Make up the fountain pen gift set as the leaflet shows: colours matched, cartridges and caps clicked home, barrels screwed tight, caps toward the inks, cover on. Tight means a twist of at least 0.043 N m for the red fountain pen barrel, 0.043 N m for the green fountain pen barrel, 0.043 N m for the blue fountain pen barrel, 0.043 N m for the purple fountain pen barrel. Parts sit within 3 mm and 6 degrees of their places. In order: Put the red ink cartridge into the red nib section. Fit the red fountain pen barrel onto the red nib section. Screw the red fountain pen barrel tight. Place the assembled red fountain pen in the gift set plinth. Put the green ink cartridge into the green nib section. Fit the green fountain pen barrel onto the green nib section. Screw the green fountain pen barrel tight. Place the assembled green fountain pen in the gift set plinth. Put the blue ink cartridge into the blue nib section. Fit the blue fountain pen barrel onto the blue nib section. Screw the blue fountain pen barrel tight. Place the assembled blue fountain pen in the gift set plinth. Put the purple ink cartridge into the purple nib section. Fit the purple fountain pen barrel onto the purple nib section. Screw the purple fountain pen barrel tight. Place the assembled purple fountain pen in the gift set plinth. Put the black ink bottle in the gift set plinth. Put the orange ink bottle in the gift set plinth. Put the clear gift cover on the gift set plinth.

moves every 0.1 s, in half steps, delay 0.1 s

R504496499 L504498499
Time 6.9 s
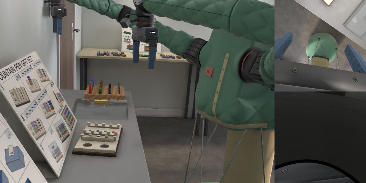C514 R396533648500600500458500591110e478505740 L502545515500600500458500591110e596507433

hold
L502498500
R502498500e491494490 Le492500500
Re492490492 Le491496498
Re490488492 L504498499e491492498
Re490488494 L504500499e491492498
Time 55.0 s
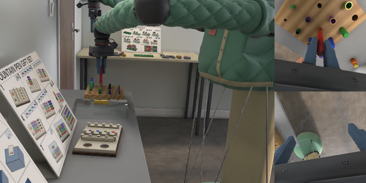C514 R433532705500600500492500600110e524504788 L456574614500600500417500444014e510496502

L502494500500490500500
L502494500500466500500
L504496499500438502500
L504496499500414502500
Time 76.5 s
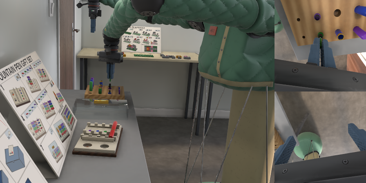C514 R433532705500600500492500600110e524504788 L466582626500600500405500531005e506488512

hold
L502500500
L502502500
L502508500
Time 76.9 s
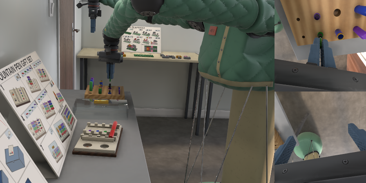C514 R433532705500600500492500600110e524504788 L466583626500600500405500531005e506488512

L502514500
L502518500
L501520498
L501522498
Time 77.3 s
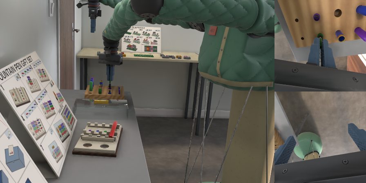C514 R433532705500600500492500600110e524504788 L466585626500600500405500531005e506490513

L501522498
hold
hold
hold
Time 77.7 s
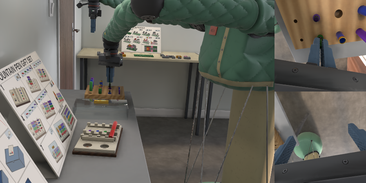C514 R433532705500600500492500600110e524504788 L466587626500600500405500531005e506491513

L503506497
L503494497
L503468497e499484506
L504438499
L504414499
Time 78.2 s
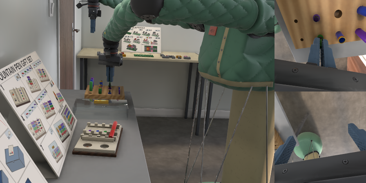C514 R433533705500600500492500600110e524504788 L465583626500600500405500531005e506487512

L502408493
L498426476e509468487
L491446455
L484472432
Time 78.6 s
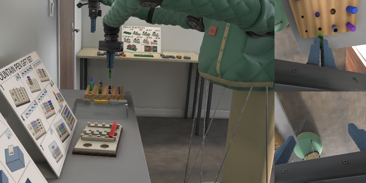C514 R433532705500600500492500600110e524504788 L465566622500600500405500531005e510478506

L480492414
L477498405
L480500406e526504446
L483504420
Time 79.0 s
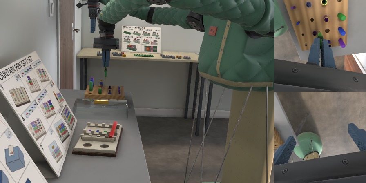C514 R433532705500600500492500600110e524504788 L460565604500600500405500531005e516478492

L487506437
L493510461
L497508480
hold
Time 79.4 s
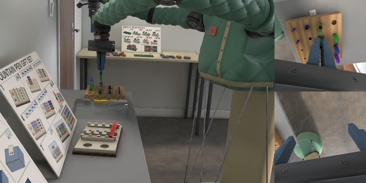C514 R433532705500600500492500600110e525504789 L457567593500600500405500531005e519480487

hold
hold
L504500499
L503506497
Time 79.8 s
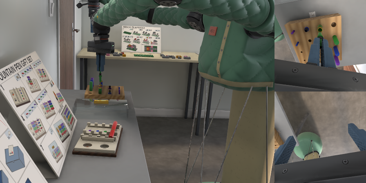C514 R433532705500600500492500600110e524504789 L457567592500600500405500531005e520480486

L501518498
L501528498
L502536500
L504538499
